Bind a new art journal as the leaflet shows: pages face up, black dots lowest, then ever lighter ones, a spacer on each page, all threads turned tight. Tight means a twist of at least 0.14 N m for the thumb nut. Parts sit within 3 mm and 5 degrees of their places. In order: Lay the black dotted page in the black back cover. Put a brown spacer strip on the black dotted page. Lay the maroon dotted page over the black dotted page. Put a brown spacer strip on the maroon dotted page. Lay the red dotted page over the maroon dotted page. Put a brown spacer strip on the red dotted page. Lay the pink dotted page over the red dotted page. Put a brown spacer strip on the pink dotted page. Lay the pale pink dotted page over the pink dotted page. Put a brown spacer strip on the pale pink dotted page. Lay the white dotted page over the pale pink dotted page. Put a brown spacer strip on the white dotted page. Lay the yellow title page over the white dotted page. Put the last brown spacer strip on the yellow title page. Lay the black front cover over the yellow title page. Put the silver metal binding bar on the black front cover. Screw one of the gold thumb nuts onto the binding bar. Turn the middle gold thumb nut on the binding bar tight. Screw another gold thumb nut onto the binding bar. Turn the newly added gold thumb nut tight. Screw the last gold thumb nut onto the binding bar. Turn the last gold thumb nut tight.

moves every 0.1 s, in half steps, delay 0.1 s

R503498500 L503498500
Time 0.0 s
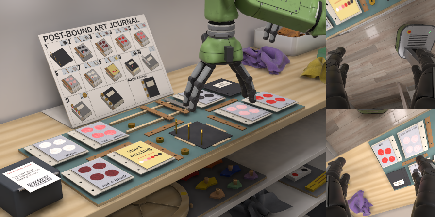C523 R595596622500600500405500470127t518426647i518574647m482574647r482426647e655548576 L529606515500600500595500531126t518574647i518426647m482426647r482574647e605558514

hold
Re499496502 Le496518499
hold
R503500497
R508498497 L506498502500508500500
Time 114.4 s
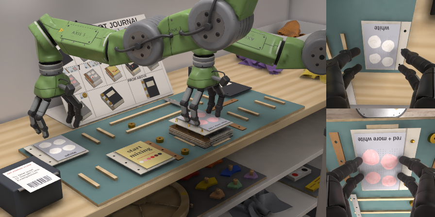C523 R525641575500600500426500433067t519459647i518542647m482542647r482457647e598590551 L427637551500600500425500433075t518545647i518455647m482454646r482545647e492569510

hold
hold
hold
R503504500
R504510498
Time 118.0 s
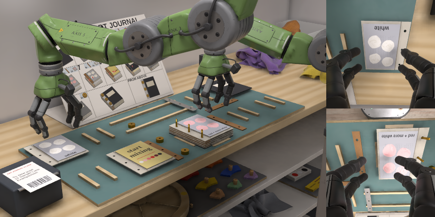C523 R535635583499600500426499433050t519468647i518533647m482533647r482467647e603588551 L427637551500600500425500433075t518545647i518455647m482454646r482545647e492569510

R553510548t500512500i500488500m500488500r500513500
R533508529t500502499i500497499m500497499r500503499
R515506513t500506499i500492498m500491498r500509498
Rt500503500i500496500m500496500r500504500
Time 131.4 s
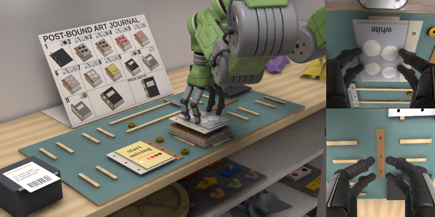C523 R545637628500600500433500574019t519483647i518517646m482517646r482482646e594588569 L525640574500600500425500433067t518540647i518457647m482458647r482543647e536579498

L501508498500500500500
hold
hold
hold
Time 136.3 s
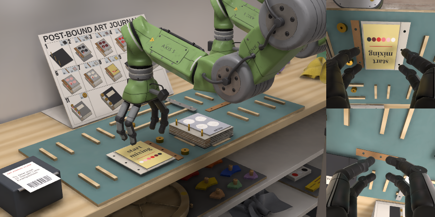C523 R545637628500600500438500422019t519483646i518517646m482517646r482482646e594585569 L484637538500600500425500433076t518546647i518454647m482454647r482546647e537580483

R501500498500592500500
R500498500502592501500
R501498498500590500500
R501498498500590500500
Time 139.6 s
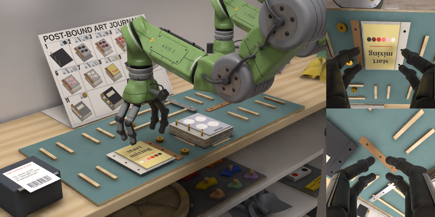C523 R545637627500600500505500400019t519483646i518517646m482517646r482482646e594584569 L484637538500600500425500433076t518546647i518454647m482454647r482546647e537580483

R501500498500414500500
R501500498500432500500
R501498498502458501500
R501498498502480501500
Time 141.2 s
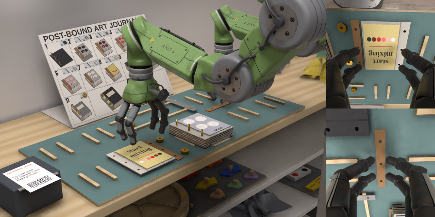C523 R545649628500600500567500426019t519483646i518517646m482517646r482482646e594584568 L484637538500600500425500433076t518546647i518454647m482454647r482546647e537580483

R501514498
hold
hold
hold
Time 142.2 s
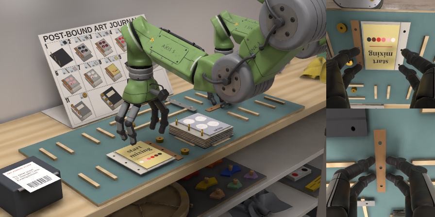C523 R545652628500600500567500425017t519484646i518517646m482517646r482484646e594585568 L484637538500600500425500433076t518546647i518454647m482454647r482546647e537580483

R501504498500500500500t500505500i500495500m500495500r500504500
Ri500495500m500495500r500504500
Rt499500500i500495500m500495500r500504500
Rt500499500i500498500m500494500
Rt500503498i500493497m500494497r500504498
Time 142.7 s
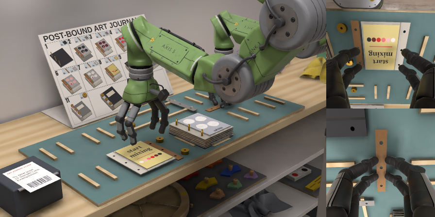C523 R545652628500600500567500425012t518489647i518516647m482515647r482488647e594585568 L484637538500600500425500433076t518546647i518454647m482454647r482546647e537580483

Rt500507498i500490496m500491496r500508497
Rt500507498i500490496m500490496
R501500498t500505498i500490496m500491496r500509496
R501494498t500505498i500489496m500489496r500510496
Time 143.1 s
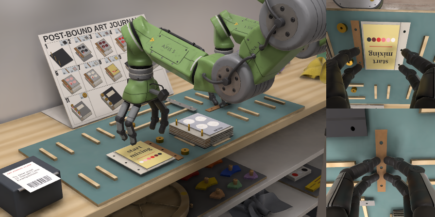C523 R545652628500600500567500425005t518493645i518513646m482513646r482490646e594585568 L484637538500600500425500433076t518546647i518454647m482454647r482546647e537580483

R500480500t500506497i500488495m500488495r500511495
R500464500i500487495r500512495
R501456498m500488495
R503456497i500488495
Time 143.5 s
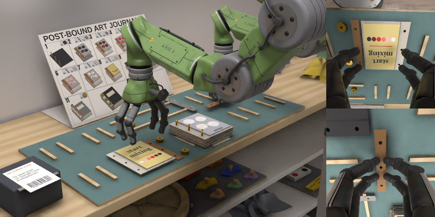C523 R545647628500600500567500425005t518492646i518512646m482512646r482489646e594584568 L484637538500600500425500433076t518546647i518454647m482454647r482546647e537580483

R499466489500506500500t500507497
R491476477500516500500
R480480449498536499500e504494477 Le499502502
R468474417498558499500
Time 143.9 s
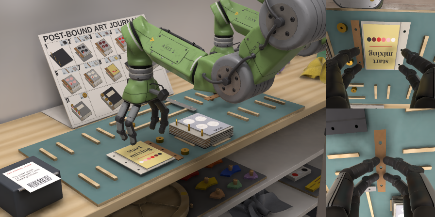C523 R544641624500600500560501420005t518492646i518512646m482512646r482489646e595583567 L484637538500600500425500433076t518546647i518454647m482454647r482546647e537580483

R461472398500572500500
R459474391500576500500
R457478390499578502500
R459486391497578500500
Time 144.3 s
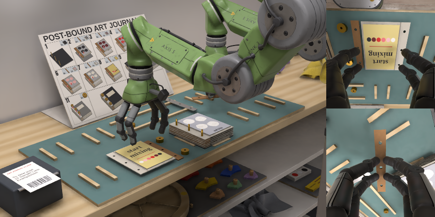C523 R536635604500600501514501401005t518492646i518512646m482512646r482489646e597583559 L484637538500600500425500433076t518546647i518454647m482454647r482546647e537581483

R458496393497578500500
R458506393497578500500
R458512393499578502500
R458516393499576502500
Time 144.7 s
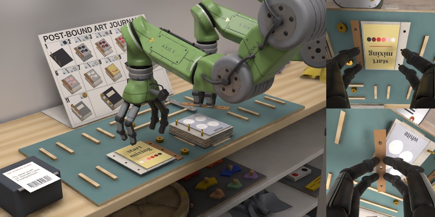C523 R527635582500600501459501409005t518492646i518512646m482512646r482489646e597586553 L484637538500600500425500433076t518546647i518454647m482454647r482546647e537581483

R465516409499564502500
R475512437497544500500
R489506467496524502500
R498502487
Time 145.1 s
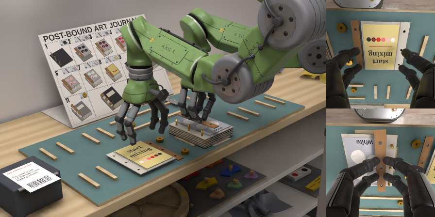C523 R520638566501600501427501432005t518492646i518512646m482512646r482489646e594589551 L484637538500600500425500433076t518546647i518454647m482454647r482546647e537581483

R501500498499502502500
hold
R501498498
R494498498
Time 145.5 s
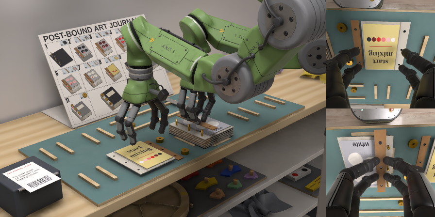C523 R520638565500600500425500433005t518492646i518512646m482512646r482489646e594589550 L484637538500600500425500433076t518546647i518454647m482454647r482546647e537581483

R483498498
R477500499
R480502499
R489502498
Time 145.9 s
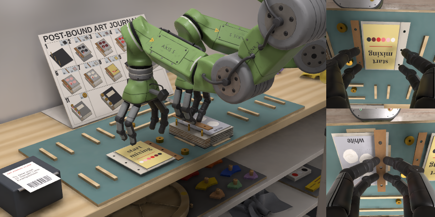C523 R516638565500600500426500433005t518492646i518512646m482512646r482489646e591589551 L484637538500600500425500433076t518546647i518454647m482454647r482546647e537581483

R493502499
R498502499
R501502498
R501504498
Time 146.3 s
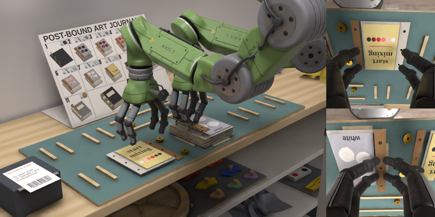C523 R515639565500600500425500433005t518492646i518512646m482512646r482489646e589588551 L484637538500600500425500433076t518546647i518454647m482454647r482546647e537581483

R503506500
R503512500
R503518500
R501520498
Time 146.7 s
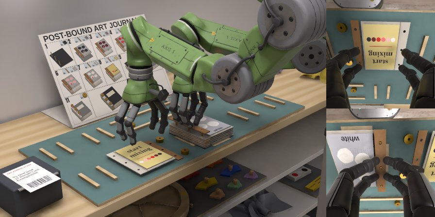C523 R515641565500600500426500433005t518492646i518512646m482512646r482489646e590589551 L484637538500600500425500433076t518546647i518454647m482454647r482546647e537581483

R501516498
R503510500
hold
hold
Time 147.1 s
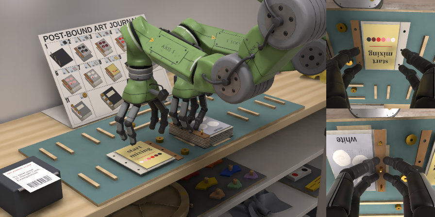C523 R515644565500600500426500433005t518492646i518512646m482512646r482489646e590590551 L484637538500600500425500433076t518546647i518454647m482454647r482546647e537581483

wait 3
R503500500
hold
hold
L501502498
R503498500t500505498i500490496m500489496r500510496 L501514498
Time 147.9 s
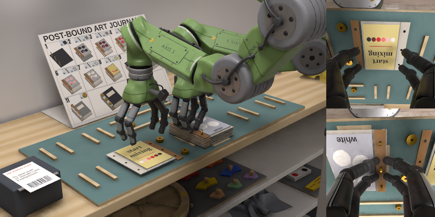C523 R515644565500600500426500433005t518492646i518512646m482512646r482489646e590590551 L484637538500600500425500433076t518546647i518454647m482454647r482546647e537581483

R503496500t500500499i500495498m500495498r500504498 L501528498
R502492501t500495500i500501500m500501500r500498500 L503542500
R500486500t500493501i500503501m500503501r500496501 L501546498
R503476500r500496501 L501540498
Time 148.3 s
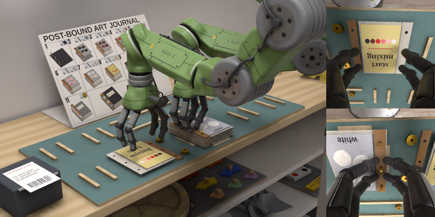C523 R515644565500600500426500433006t518491645i518512646m482512646r482489646e590590551 L484642538500600500425500433076t518546647i518454647m482454647r482546647e537582483

R503470503 L503532500
R510472516m500501500r500499500 L503520500
R516476537 L503510500
R530480573
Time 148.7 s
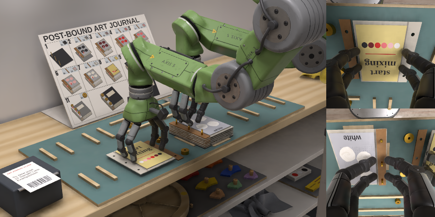C523 R515638566500600500426500433014t518485647i518515647m482515647r482485647e590589551 L483649538500600500425500433076t518546647i518454647m482454647r482546647e537584483

R542480605
R549482624
R551486625 Lt500499500m500501500
R551490625 L501502498
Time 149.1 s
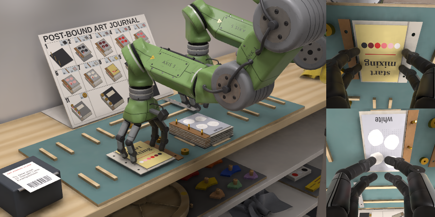C523 R523635585500600499426499433015t518485647i518515647m482515647r482485647e592587556 L483649538500600500425500433077t518546647i518454647m482454647r482546647e537584483

R551490625
R551494625 Li500501500
R550496627
R550500627
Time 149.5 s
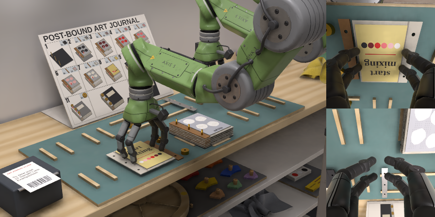C523 R533633611500600499426499433015t518485647i518515647m482515647r482485647e592585564 L483649538500600500425500433076t518546647i518454646m482454647r482546647e537584483

R550502627
R549506624
R549508624
R549512624 Lr500499500
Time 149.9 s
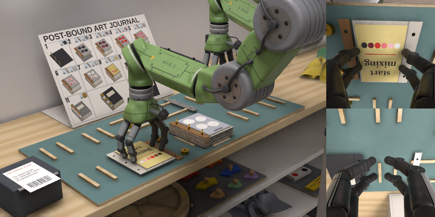C523 R543634637500600499426499433015t518485647i518515647m482515647r482485647e589581577 L483649538500600500425500433076t518546647i518454646m482454647r482546647e537584482

R548512620 Lt501499500
R537510592
R523504559
R512502526 Lt500499500
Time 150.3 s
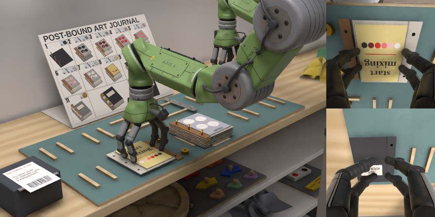C523 R552636660500600498426499433015t518485647i518515647m482515647r482485647e588575593 L483649538500600500425500433076t519546647i518454646m482454647r482546647e537584482

hold
hold
R498498499
Li500500501
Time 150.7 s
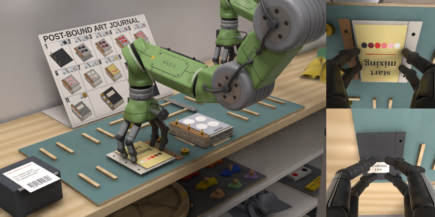C523 R554637664500600500426500433015t518485647i518515647m482515647r482485647e588574595 L483649538500600500425500433076t519546647i518454646m482454647r482546647e537584482

Lt499499500
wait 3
Li500501500
hold
Lt500495500i500504500m500505500r500495500
Lt500489500i500510500m500511500r500489500
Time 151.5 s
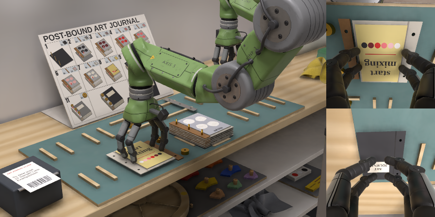C523 R554637664500600500426500433015t518485647i518515647m482515647r482485647e588574595 L483649538500600500425500433076t518546646i518454647m482454647r482546647e537584482

Lt500488500i500511500m500512500r500488500
L503504497t500495500i500512500m500510500r500490500
Li500505500m500506500r500495500
Lt500490498i500515498m500516498r500484498
Lt500483497i500524496m500525496r500475496
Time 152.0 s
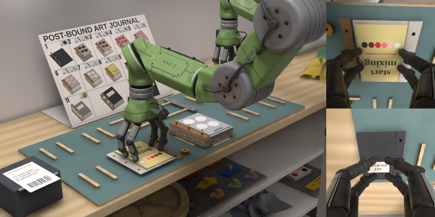C523 R554637664500600500426500433015t518485647i518515647m482515647r482485647e588574595 L483649538500600500425500433067t518540647i518457647m482458647r482543647e537584482

Lt500481496i500527494m500528494r500472494
Li500527495r500472495
hold
L503502497
L503494497
L503482497
L500466497
L500454497
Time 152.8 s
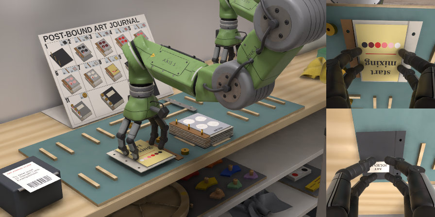C523 R554637664500600500426500433015t518485647i518515647m482515647r482485647e588574595 L484647538500600500425500433067t518540647i518457647m482458647r482543647e537584482

L501444498
L507446504
L518464513
L538480533
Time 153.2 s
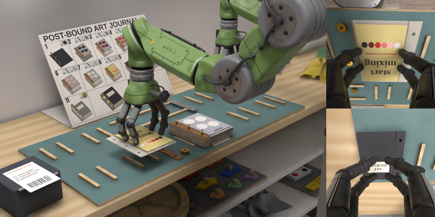C523 R554637664500600500426500433015t518485647i518515647m482515647r482485647e588574595 L485637539500600500426500433067t518540647i518457647m482458647r482543647e537581482

L567484557
L588484575
L597488580
L596494582
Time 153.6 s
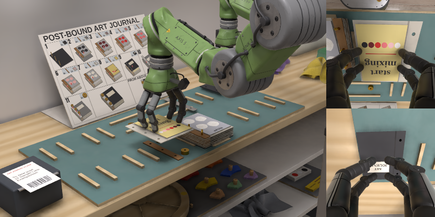C523 R554637664500600500426500433015t518485647i518515647m482515647r482485647e588574595 L499633551499600500425499433067t518540647i518457647m482458647r482543647e537579484

L596502582
L596510582
L595516579
L585518570501498498500
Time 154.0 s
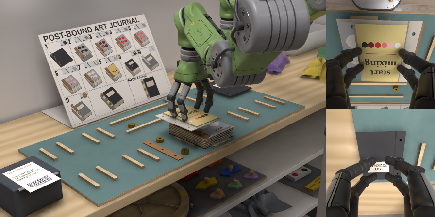C523 R554637664500600500426500433015t518485647i518515647m482515647r482485647e588574595 L518635568499600499425499433067t518540647i518457647m482458647r482543647e536577492

L562514551
L533508529
L512504510
hold
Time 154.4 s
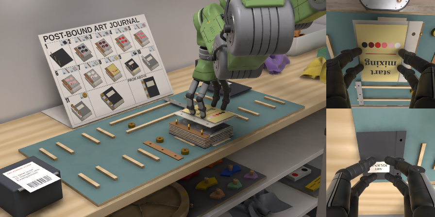C523 R554637664500600500426500433015t518485647i518515647m482515647r482485647e588574595 L529637578499600499426499433067t518540647i518457647m482458647r482543647e537576501

L501500496
L500498497501500498500
hold
hold
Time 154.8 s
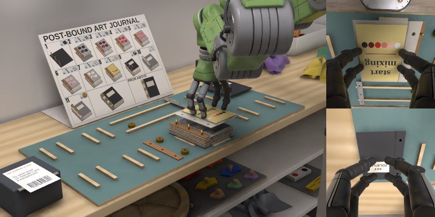C523 R554637664500600500426500433015t518485647i518515647m482515647r482485647e588574595 L529637578500600500426500433067t518540647i518457647m482458647r482543647e537576501

R500498497
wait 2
Rt500496500i500505500m500505500r500495500 L491498489
Rt500490500i500510500m500510500r500489500 L484500481500502500500
Rt500485500i500515500m500515500r500484500 L483500480
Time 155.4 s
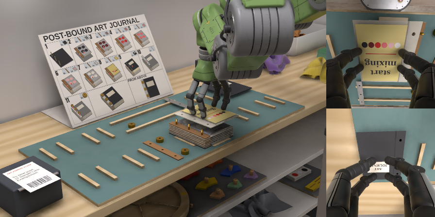C523 R554637664500600500426500433016t518484647i518516647m482516647r482485647e588574595 L529637578500600500426500433067t518540647i518457647m482458647r482543647e537577501

Rt500483500i500518500m500518500r500482500 L485502484
Rt500482500i500519500m500519500r500481500 L489502488
R500498497t500482500i500519500m500519500r500481500 L494502495
Rt500482500i500519500m500519500r500481500 L498502496
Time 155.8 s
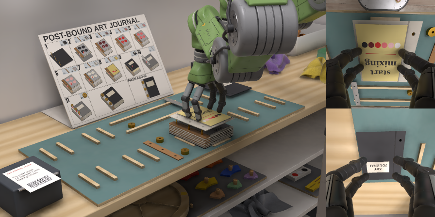C523 R554637664500600500426500433054t518465647i518534647m482534647r482466647e588574595 L526638575500600500425500433067t518540647i518457647m482458647r482543647e536577498

Rt500482500i500519500m500519500r500481500 L500502497
Rt500487499i500515499m500515499r500486499 L500504497
Ri500509499 L500508497e499512502
Re500500500 L500514497
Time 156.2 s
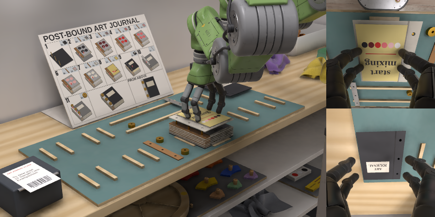C523 R554637664500600500426500433098t518443647i518556647m482556647r482444647e588574595 L525639574500600500425500433067t518540647i518457647m482458647r482543647e536577498

Rt500499500m500501500 L501516498
Rr500499500 L500512500
L500512497
L500506497
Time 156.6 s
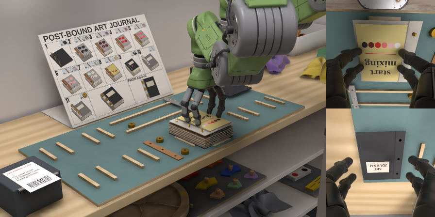C523 R554637664500600500426500433104t518440646i518560646m482560646r482441646e588574595 L525642574500600499425500433067t518540647i518457647m482458647r482543647e536579498

hold
hold
L500498497m500527495
L500496497t500487498i500520497m500520497r500479497
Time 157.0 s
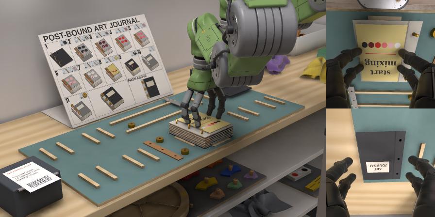C523 R554637664500600500426500433104t518440646i518560646m482560647r482440646e588574595 L525643574500600500425500433067t518540647i518457647m482458647r482543647e536579498

Lt500498499i500507499m500507499r500493499
L501494498t500505500i500498500m500498500r500502500
L501490498t500506500i500496500m500496500r500503500
L500486497t500506500m500495500r500503500
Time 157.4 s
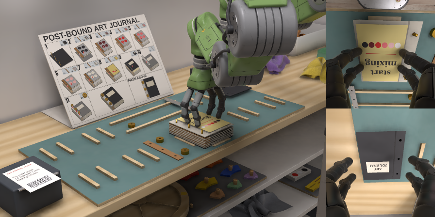C523 R554637664500600500426500433104t518440646i518560646m482560647r482440646e588574595 L525642575500600500425500433068t518542646i518458647m482458647r482544647e536579498

L500478497t500503500
L500474497m500499500r500501500
L501478498
L500486497
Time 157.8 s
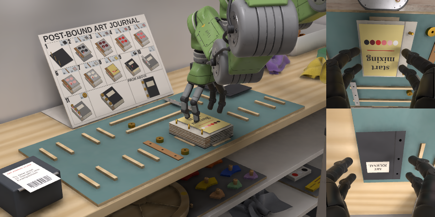C523 R554637664500600500426500433104t518440646i518560646m482560647r482440646e588574595 L525638574500600500425500433077t518547647i518454647m482454647r482546647e536578498

L500494497
hold
hold
L491494489t500494500i500505500m500505500r500495500
L477490478t500489500i500511500m500511500r500489500
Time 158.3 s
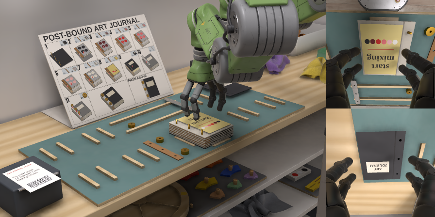C523 R554637664500600500426500433104t518440646i518560646m482560647r482440646e588574595 L525637574500600500425500433077t518547647i518454647m482454647r482546647e536577498

L453486457t500488500i500511500m500511500r500488500
L433484440t500488500i500512500m500512500r500488500
L425488431t500488500i500512500m500512500r500488500
L424496429t500488500i500512500m500512500r500488500
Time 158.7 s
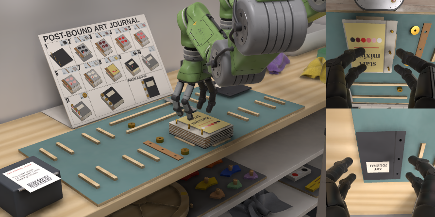C523 R554637664500600500426500433104t518440646i518560646m482560647r482440646e588574595 L517634567500600500425500433053t518534647i518465647m482465647r482535647e536577492

L422506431t500488500i500513500m500513500r500487500
L425514433t500498499i500504499m500504499r500497499
L444514449t500494498i500509497m500509497r500491497
L465512467t500497500i500504500m500504500r500496500
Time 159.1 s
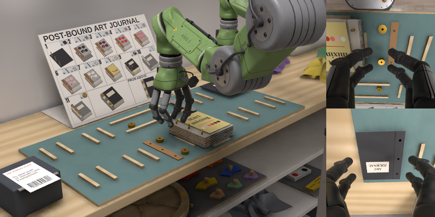C523 R554637664500600500426500433104t518440646i518560646m482560647r482440646e588574595 L501635553501600500425501433027t518521647i518478647m482478647r482522647e536578485

L485506484t500497500i500504500m500504500r500496500
Lt500496499i500506498m500506498r500494498
Lt500501500i500500501m500500501r500500501
Lt500497500i500504499m500504499r500496499
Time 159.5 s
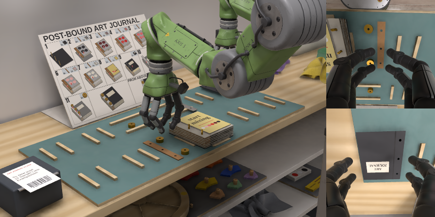C523 R554637664500600500426500433104t518440646i518560646m482560647r482440646e588574595 L496637549500600500425500433019t518518646i518483646m482483646r482517646e537579484

L500502497t500501502i500498502m500498502r500502502
L500518497t500498500i500503499m500503499r500497499e500512500
Re500496500 L500536497t500501501i500498501m500498501r500502501e500520500
L501552498
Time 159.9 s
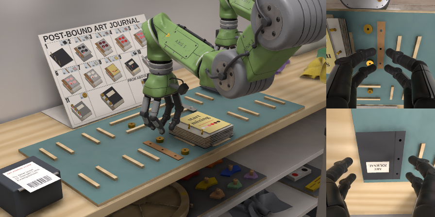C523 R554637664500600500426500433104t518440646i518560646m482560647r482440646e588575595 L496638549500600500425500433016t518517647i518484646m482484646r482516646e537580483

L500554500
L501550498
L500538497
L501526498
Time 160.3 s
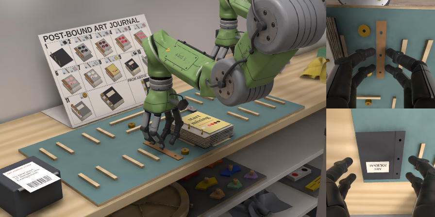C523 R554637664500600500426500433104t518440646i518560646m482560647r482440646e588574595 L496649549500600499426500433018t518517647i518483647m482483647r482517646e537583484

L501514498
L501506498
hold
Lm500499500
